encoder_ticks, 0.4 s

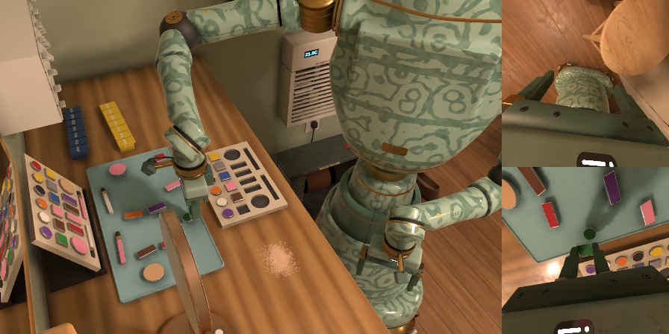R joints 70 68 -81 102 103 -91 113, 443 -389 857, 0 -1 -100, -78 -62 0, 25. L joints 17 8 -45 94 51 -117 85, 346 59 687, 0 0 -100, 0 -100 0, 110. Torso joints 323. Base. Camera 1029 -32 1651, -67 -25 -70, -36 93 1
2845,2823,1130,3207,3220,1010,3337,25,2243,2134,1531,3114,2632,718,3014,110,323,0,0,2048

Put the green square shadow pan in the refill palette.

2817,2819,1099,3382,3156,1004,3487,23,2243,2134,1531,3113,2632,719,3013,110,323,0,0,2048
